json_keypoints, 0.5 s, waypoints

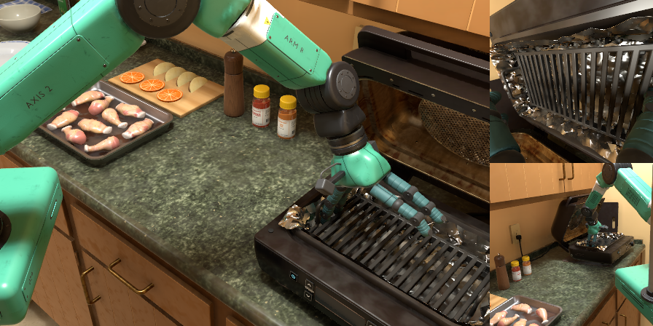R 704 39 109, 37 -32 -87, -56 68 -48, 126, tips 18 -101 127, 18 104 128, -18 103 128, -18 -103 128. Camera 431 -596 715, 6 81 -59, 100 -7 0
{"arm": {"points": [659.4, 77.3, 214.1, 744.5, -10.3, 144.7, 663.2, 88.4, 74.1], "thumb": [18.4, -101.0, 127.0], "index": [18.4, 103.6, 127.5], "middle": [-18.4, 103.1, 127.9], "ring": [-18.4, -102.7, 128.5]}}

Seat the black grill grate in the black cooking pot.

{"arm": {"points": [657.5, 77.5, 190.7, 743.4, -10.3, 122.5, 662.5, 87.8, 50.7], "thumb": [18.4, -101.5, 127.0], "index": [18.4, 95.6, 132.5], "middle": [-18.4, 96.0, 132.6], "ring": [-18.4, -102.7, 129.0]}}
